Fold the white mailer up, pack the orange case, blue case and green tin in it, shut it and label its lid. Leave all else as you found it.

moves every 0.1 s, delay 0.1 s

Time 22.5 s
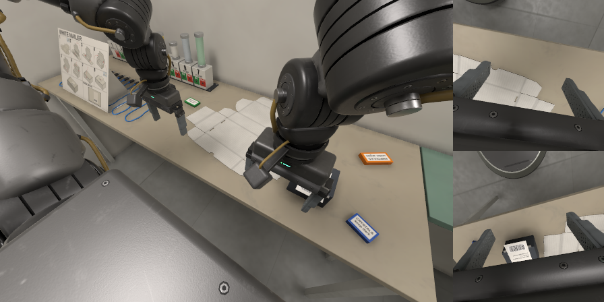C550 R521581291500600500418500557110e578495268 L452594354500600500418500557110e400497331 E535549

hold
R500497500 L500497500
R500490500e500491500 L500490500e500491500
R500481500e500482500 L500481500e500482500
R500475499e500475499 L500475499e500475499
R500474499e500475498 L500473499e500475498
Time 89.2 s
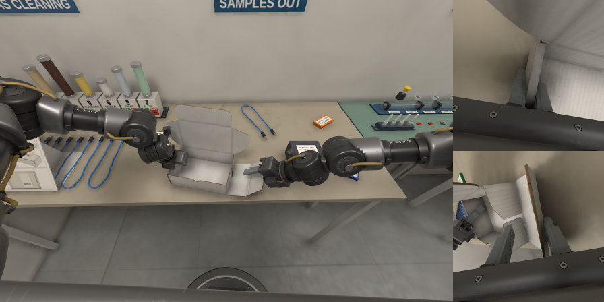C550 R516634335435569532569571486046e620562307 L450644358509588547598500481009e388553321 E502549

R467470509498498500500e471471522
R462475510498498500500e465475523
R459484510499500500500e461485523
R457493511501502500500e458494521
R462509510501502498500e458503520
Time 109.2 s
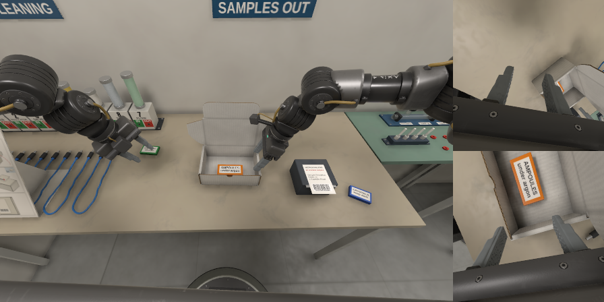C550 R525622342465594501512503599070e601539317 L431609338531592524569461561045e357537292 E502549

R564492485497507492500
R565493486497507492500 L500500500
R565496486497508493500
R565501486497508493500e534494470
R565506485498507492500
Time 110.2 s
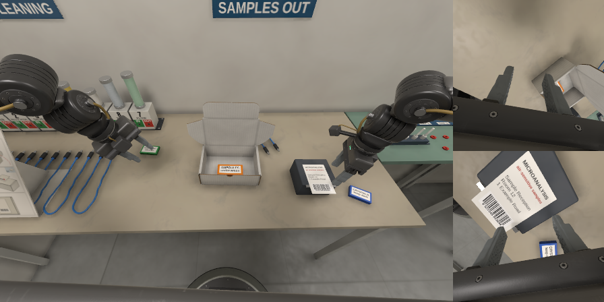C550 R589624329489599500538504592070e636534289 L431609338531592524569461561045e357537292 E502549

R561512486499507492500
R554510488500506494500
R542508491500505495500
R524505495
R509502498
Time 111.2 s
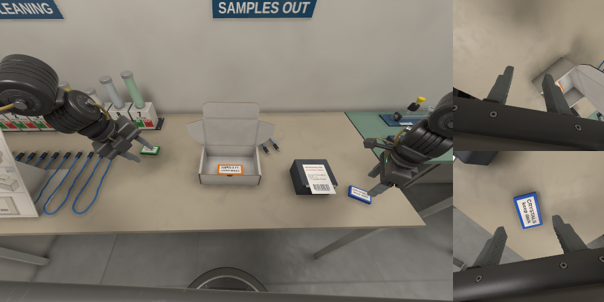C550 R616630323500600500548500588070e646539275 L431609338530592524569461561045e357537292 E502549

R503541497500498500500
R503534498500498500500
R501523499e501515501
R500514500
R500506500
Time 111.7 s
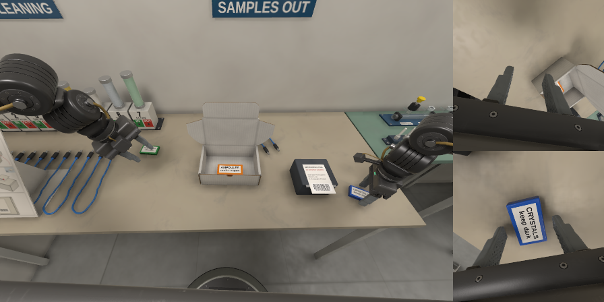C550 R617645322500600500546500589070e645546277 L431608338530592524569461561045e357536292 E502549

R500502500
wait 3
R500499500500500500469
hold
R500500500
hold
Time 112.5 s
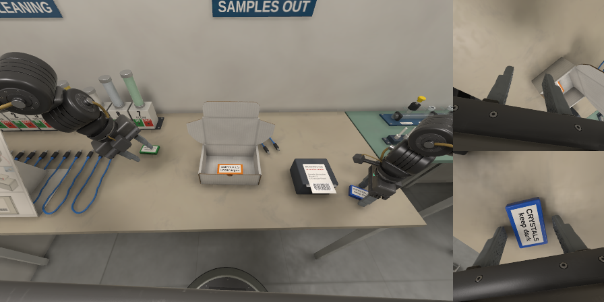C550 R617646322500600500546500589064e645547277 L431608338530592524569461561045e357536292 E502549

hold
hold
R500499500
R500497500
R497484500500501500500
R493464501500504500500
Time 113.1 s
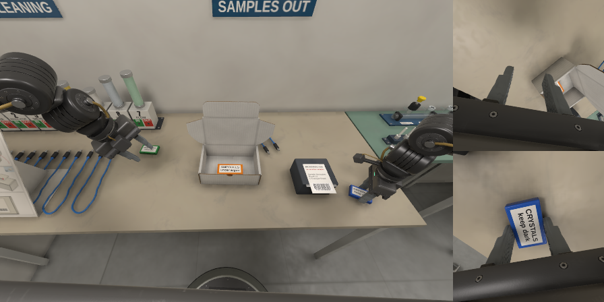C550 R617645322500600500546500589044e645547277 L431608338530592524569461561045e357536292 E502549

R481453504500512500500
R465455508500523500500
R451465511500531500500e480475529
R444473513499536500500e472471537 L499500501499500500500
R442480513499539500500e467476540
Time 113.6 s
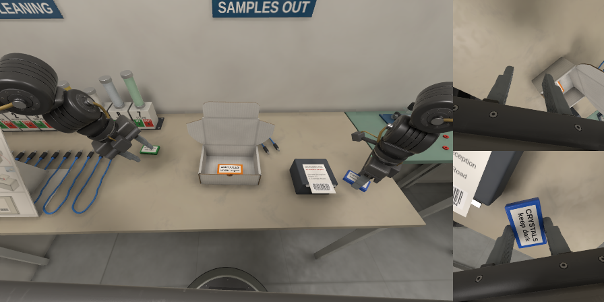C550 R602627325500600500573500569044e642539281 L431609338530592524569461562045e357537292 E502549

R440487513500540500500e464486540
R437491513500541500500e459486541
R437493513500542500500e454484540
R438493514500542500500e452486537 L500500500
R437493514500542500500e449492535
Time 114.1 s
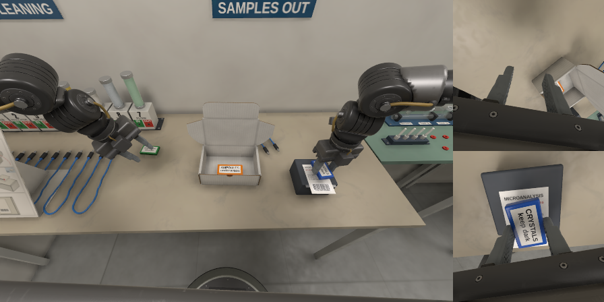C550 R572621332501600500600499507044e622529302 L431609338530592523569462562045e357536292 E502549

R437493514500542500500e449497532
R437493514501543501500e445495528
R438493514501542501500e443491523
R437493514500542500500e442492520
R437494514500542500500e442499518
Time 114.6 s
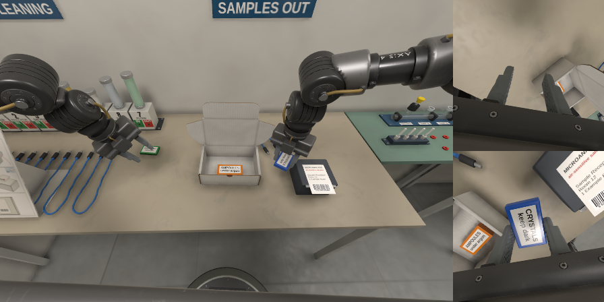C550 R541618338500600500580500439044e596526316 L431609338530592523569462562045e357536292 E502549

R438496514500542500500e442504515
R439502514501541500500e440503511
R440510513501540500500e440508508
R446515512501536500500e446515506
R456517509500529500500
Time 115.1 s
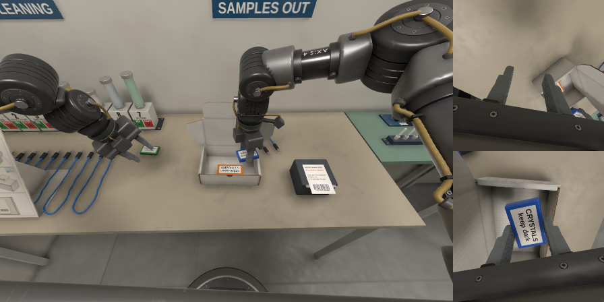C550 R510619345501600500522500402044e566526323 L431609338530592523569462562045e358536292 E502549

R471514507500520501500
R486507503501510501500
hold
hold
R501500500500500500500
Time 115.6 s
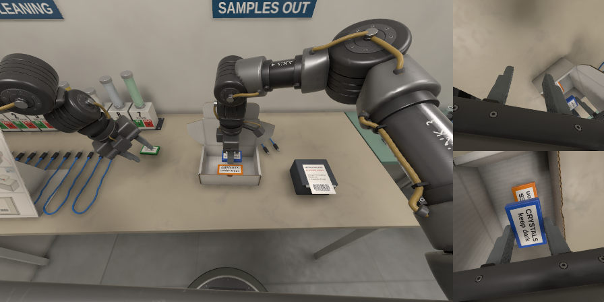C550 R500623347500600500498500400044e553533324 L431609338530592523569462562045e358536292 E502549

hold
R501504500
R501520500
R501538500
R500544500
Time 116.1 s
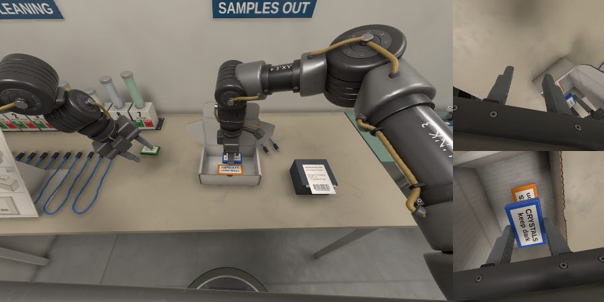C550 R500628347500600500498500400044e553535325 L431609338530592523569462562045e358536292 E502549

R500536500
R500523500
R500513499
R500505499
hold
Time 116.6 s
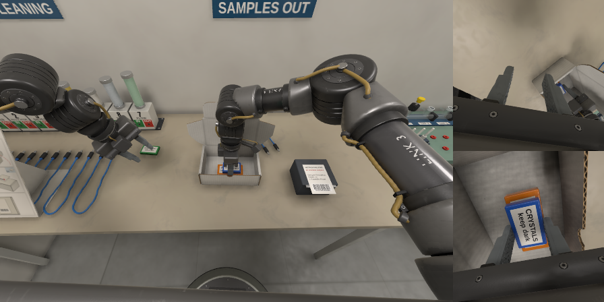C550 R500642347500600500498500400044e551546326 L431609338530592523569462562045e358536292 E502549

hold
R500500500500500500526 L491511520493489503525
L481522540487478505500
R501500501 L475529552484472507500
R501496502 L474530554484471508500
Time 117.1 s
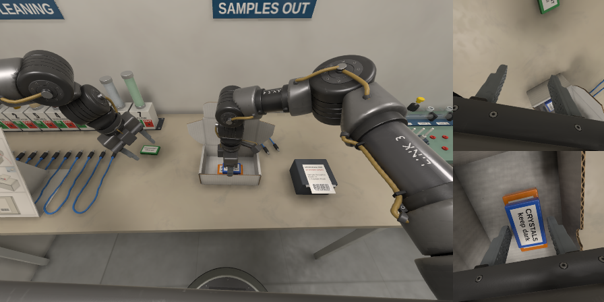C550 R500642347500600500498500400063e551546326 L426614348523596518557472577070e362537298 E502549

R502476500e505480499 L474529552486470509500
R505455498500498501500e512465497 L475527550487470510500e555502542
R520453496502493503500 L478523543490474510500e556502537
R536463493504487504500 L483518536493479509500
R551475490506482506500 L491510521497487506500
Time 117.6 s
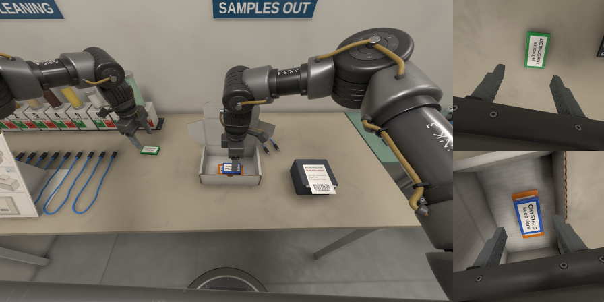C550 R505627346498600502504502400070e557536325 L415628372504600501517498598070e385539317 E502549

R556480489508479506500 L497504509
R558482487509478506500 L498500501
R558483487509478506500e578488473
R559484488509478505500
R560484489510478505500
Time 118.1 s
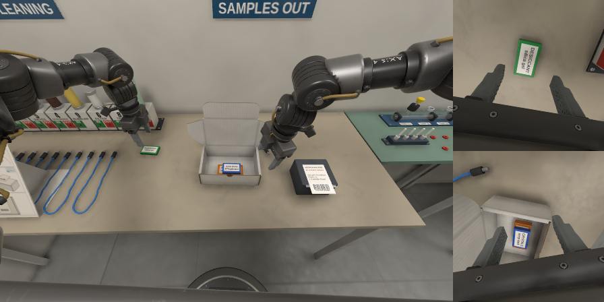C550 R533617341485598513538518409070e594527318 L413630375500600500509500600070e392541321 E502549

R559484488511478504500
R558484488511479504500
R550486489510482503500
R539489492508486502500e542504456
R521494496505492500500e522501475
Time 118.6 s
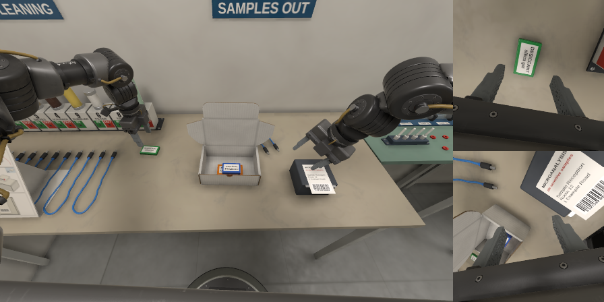C550 R560610336472593523564537432070e630529294 L412629375500600500509500600070e392541321 E502549

hold
R500500501
hold
hold
hold
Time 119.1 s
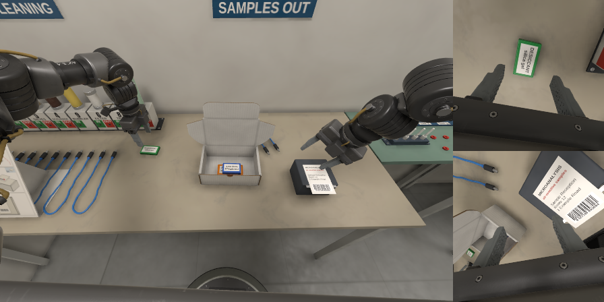C550 R563609335471592525567538436070e635529288 L413630375500600500510500600070e392541321 E502549

hold
R500500500
hold
hold
hold
L501517499
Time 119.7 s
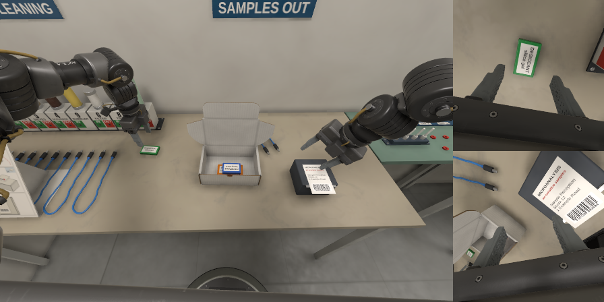C550 R564609335471592525567538436070e635529288 L413630375500600500510500600070e392541321 E502549

L501534498500499500500
R500500500 L500542497
L499535498500499500500
L500524498500499500500
L501514499
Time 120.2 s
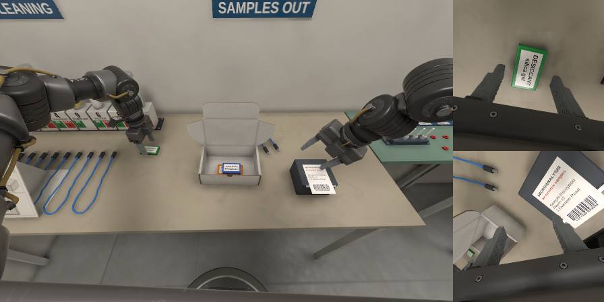C550 R564609335471592525567538436070e635529288 L413643374500600499508501600070e393550321 E502549

L500506500
hold
hold
hold
hold
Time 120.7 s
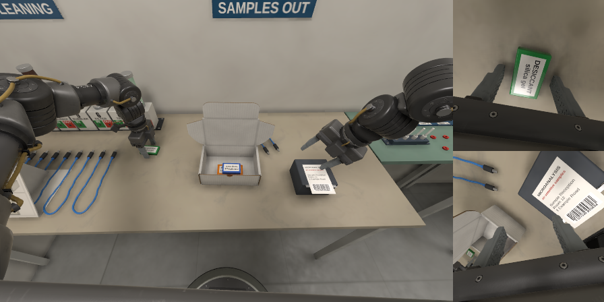C550 R564609335471592525567538436070e635529288 L413647374500600500508500600070e393552322 E502549

L500499500500500500470
hold
hold
hold
hold
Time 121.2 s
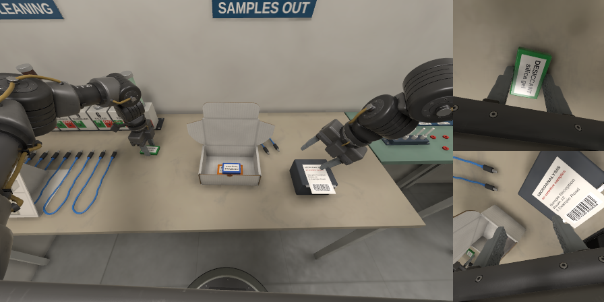C550 R564609335471592525567538436070e635529288 L413647374500600500508500600044e393552322 E502549

hold
L500499499500500500495
L500497499
L502486496
L504468491
L509463476e478473488
L516474456e471478483
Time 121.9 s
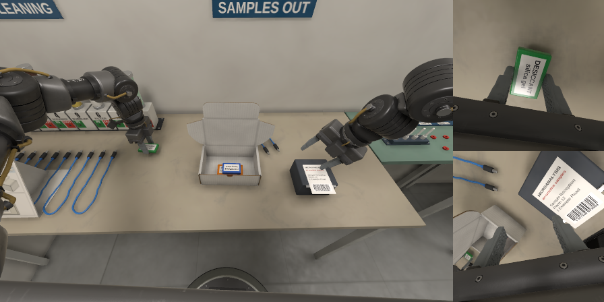C550 R564609335471592525567538436070e635529288 L414639372500600500508500600044e391549321 E502549

L522489441e470488482
L524496436e478487485
L528496439499499500500e488489491
L535496444e500492499
L545493455499499500500
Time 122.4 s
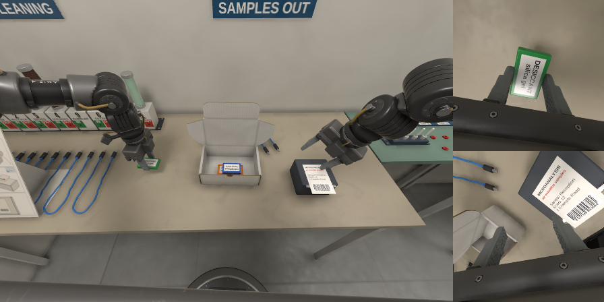C550 R564609335471592525567538436070e636529288 L426634344500600500507500600044e380540314 E502549

L555492466499499500500
L562492475e549485524
L565492478499499499500e557482523
L565490479500499499500e559485520
L565490478500498500500e561492517
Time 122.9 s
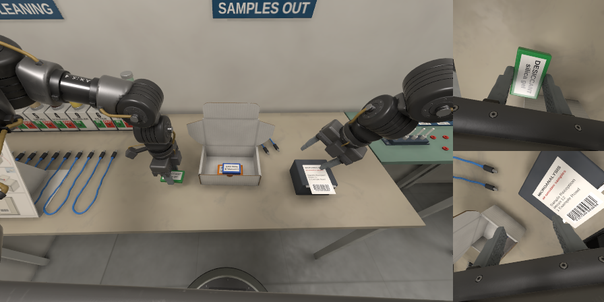C550 R564609335471592525567538436070e635529288 L453630329500600500505500600044e397535322 E502549

L564490480e562494514
L563491483e561495510
L559491494500499499500e555495505
L552493510
L542494531500499499500
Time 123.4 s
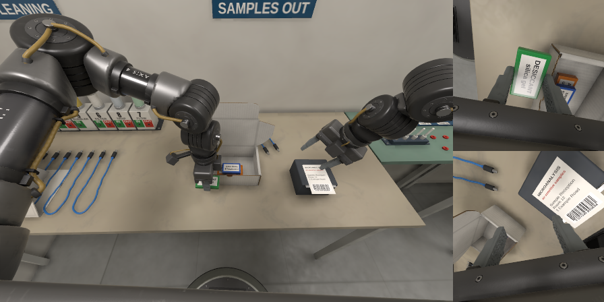C550 R564609335471592525567538436070e635529288 L484625323500600500503500600044e427532328 E502549

L533495549
L526496555500499500500
L520497549
L514497534
L506498517
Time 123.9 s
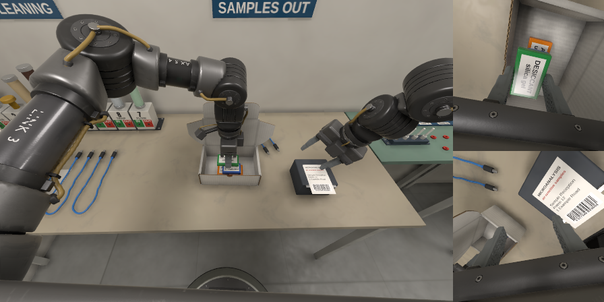C550 R564609335471592525567538436070e635529288 L499623344500600499502501600044e443532327 E502549

hold
hold
L499500500
L500503500
L500517500e502507501
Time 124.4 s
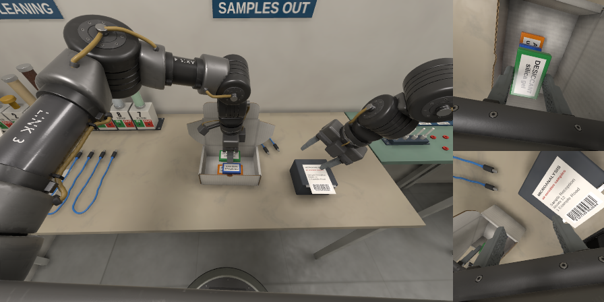C550 R564609335471592525567538436070e635529288 L500623347500600500502500600044e446532327 E502549

L499531501
L498535501
L498529501
L499519500
L500511500
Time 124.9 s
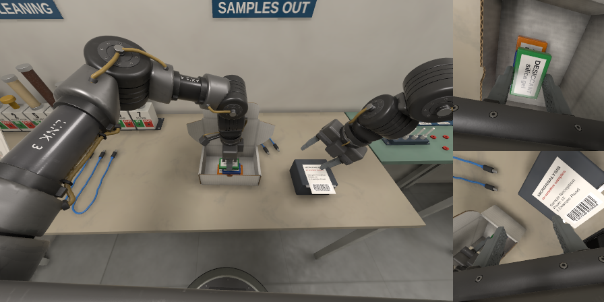C550 R564609335471592525567538436070e635529288 L499636347500600499502501600044e447540328 E502549

L500504500
hold
hold
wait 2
L500500500500500500526
hold
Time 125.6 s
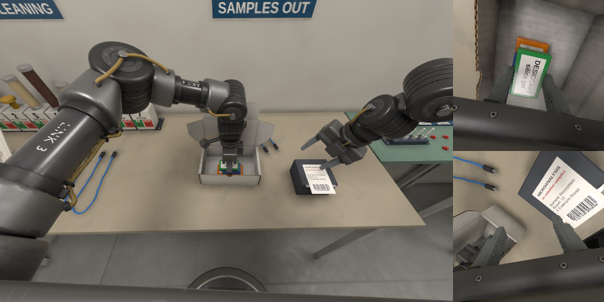C550 R564609335471592525567538436070e635529288 L499638348500600500502500600044e447542329 E502549

hold
hold
hold
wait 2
L500499499
L499491499
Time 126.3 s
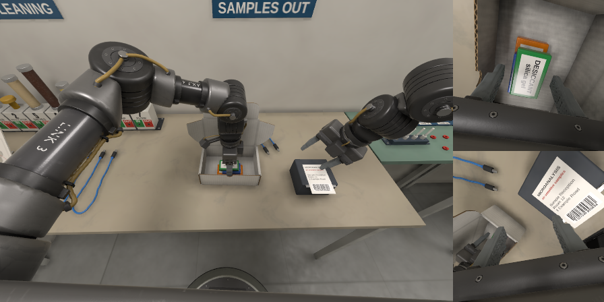C550 R564609335471592525567538436070e635529288 L499638348500600500502500600070e447542329 E502549

L499478500
L500471500
L500472500
L500480500
L500490500
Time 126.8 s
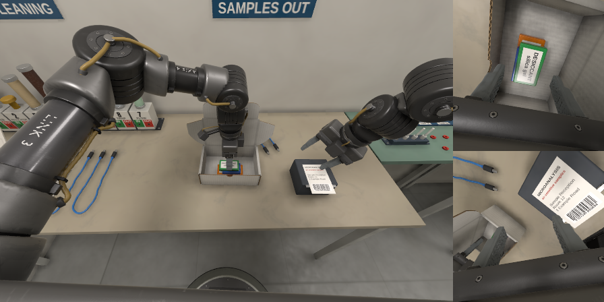C550 R564609335471592525567538436070e635529288 L499628348500600500502500600070e446536328 E502549

hold
hold
hold
hold
B496500500
B483500501
